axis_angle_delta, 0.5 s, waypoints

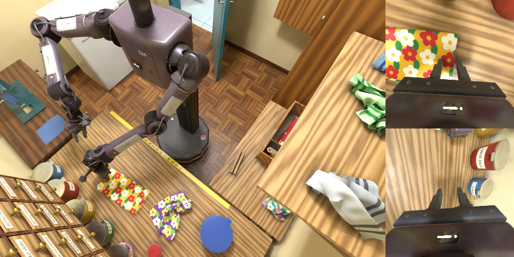R 537 -220 991, 50 11 -86, 86 0 50, 37. L 633 -27 857, 29 7 -96, 7 -100 -5, 34. Base. Camera 475 512 1879, -32 -26 -91, -56 83 -4

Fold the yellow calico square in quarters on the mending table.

left position: 0.0 0.2 -0.4; rotation: -0.18 -0.71 -0.68 0.1; gripper: 2.6
base: 0.0 0.0 0.0
